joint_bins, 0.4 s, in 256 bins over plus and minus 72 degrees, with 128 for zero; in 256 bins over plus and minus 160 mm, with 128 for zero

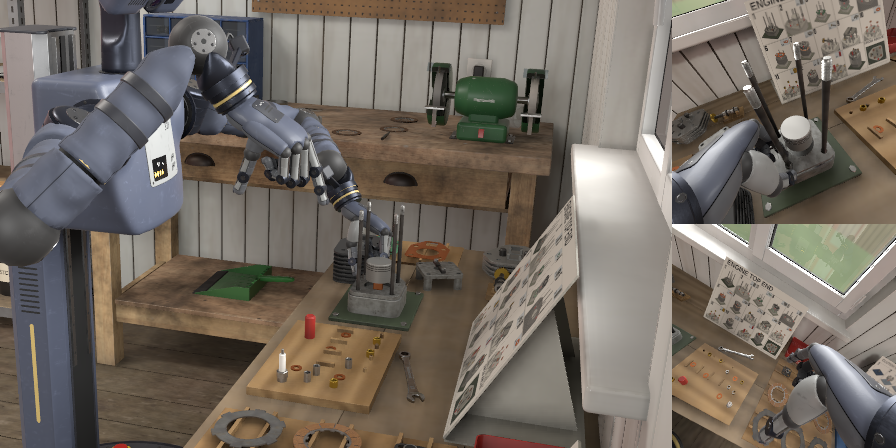R joints 63 74 -20 117 87 -100 41, 439 -346 317, -3 18 -98, 100 -2 -4, 72, tips 15 -12 123, 15 105 124, 6 44 75, -10 40 66, -22 39 60. L joints 67 54 -84 124 41 -56 84, 492 106 51, -2 -37 -93, -100 5 0, 10, tips 15 -29 125, 15 -65 126, 7 -44 74, -9 -40 66, -21 -39 59. Torso joints 580. Base. Camera 720 -1410 608, -18 94 -29, 98 20 4

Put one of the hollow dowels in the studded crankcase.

160 121 90 130 125 132 140 191 128 128 128 128 128 128 128 128 128 128 128 128 128 128 128 128 128 128 128 128 128 128 27 128 128 128 128 128 128 128 128 128 128 128 128 128 128 128 127 128 128 128
